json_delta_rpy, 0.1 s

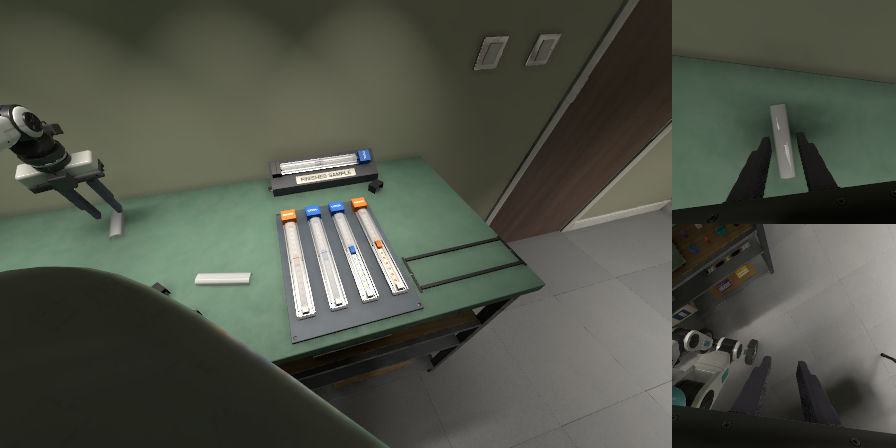R 260 -400 153, 0 0 -100, 8 -100 0, 38. L 242 825 54, 9 15 -99, 87 -49 0, 38. Base. Head 30 46. Camera 140 40 498, 60 35 -72, 50 -87 0

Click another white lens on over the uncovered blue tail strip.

{}
